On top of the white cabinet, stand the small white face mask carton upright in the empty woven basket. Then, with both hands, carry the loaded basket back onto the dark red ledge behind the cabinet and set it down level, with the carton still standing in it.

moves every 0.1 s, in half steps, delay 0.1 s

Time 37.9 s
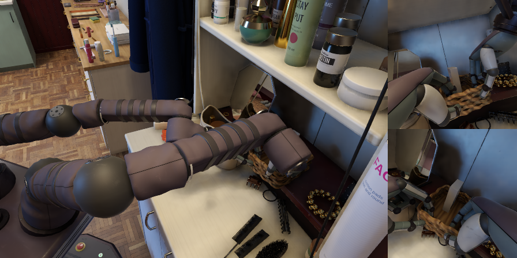C538 R561650387481596523577500563000t516534639i515552640m507538565r491537557l477535552e467588322 L550651401564575483428551453006t516468639i524444640m507449641r491463557l477464552e405625415

L496496499500500498500
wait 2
Rt501521492i504478489 Lt498480493i498511496m498511494
Rt500507498i501492497 Lt499493498i500504499m499504498
Rt500499500i500501500 Lt500501500i500499500m500499500
Rt500497500i500503500 Lt500503500i500497500m501497500
Rt500495500i500505500 Lt500504500i500495500m501495500
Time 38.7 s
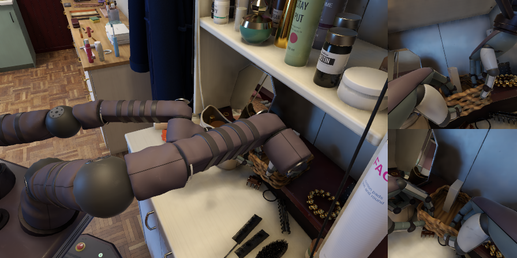C538 R561650387482596523578500563000t515532639i514554640m507538565r491537557l477535552e467588322 L551651401565574483428551453010t516470639i524442641m507448641r491463557l477464552e406625414

Rt499489500i500509500m500498506r500498505l501498504 Lt499509500i500490500m500487499r500502505l501502504
Rt500491500m500497509r500496508l501497507 Lt499510500i500494500m499490499r500504508l501504507
Rt500495500i500503500m500498510r500497509l501497507 Lt499506501i500500499r500503509l501503508
Ri500499500m500500508r500499507l500499506 Lt500506500i500499500m499495500r500501507l500501506
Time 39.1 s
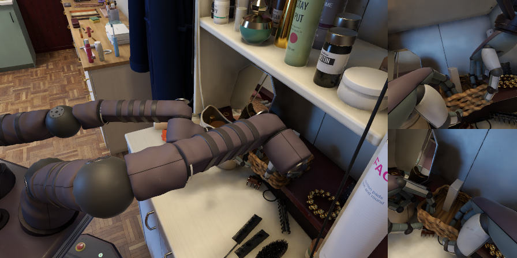C538 R561650386482596523578500563012t515522639i514563640m507535574r491533565l478532559e467588322 L551651401565574483429552453030t515480639i524435641m507436640r491467565l478468558e406625415

Rr500499505 L496486499502500500500t500515500i500486500m500484500r500501505l500500504
Rm500500503r500500503l500500502 L496470499504500499500t500526500i500473500m500474500
Rr500499502 L493452497506500499500t500523500i500477500m500478500
L489444494509498496500
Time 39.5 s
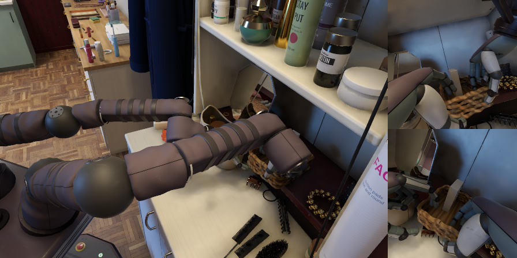C538 R561650386482596523577500563011t515522639i515562640m507535579r491532570l478532562e467588322 L551647401565574484429553454077t515504640i524412641m507412640r491468570l478468562e406624413

L476458480515498495500
Rr500500501 L461480467523498493500
L449504461527498494500
L447516462527496492500
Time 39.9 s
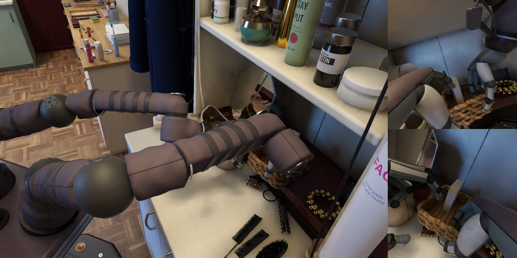C538 R561650386482596523577500563011t515522639i515562640m507535579r491532571l478532562e467588322 L546642397568573494431560460084t515508640i524408641m506409640r491468570l478468562e402613418

L452530467525496493500
Rr500500499 L461542471523496493500
L474558481520498496500
L485564489514498497500e510522490
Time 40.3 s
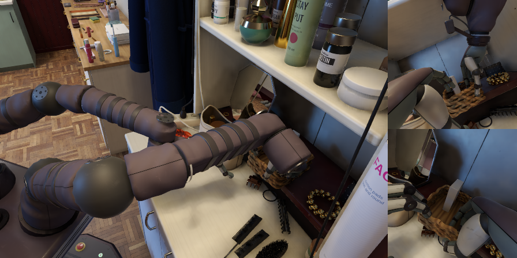C538 R561650386482596523577500563011t515522639i515562640m507535579r491532571l478532562e467588322 L539649393571570506435568468084t515508640i524408641m506409640r491468570l478468562e401607418

L493558497510498498500
L496544499
L496524499504500499500
L496510499502500500500
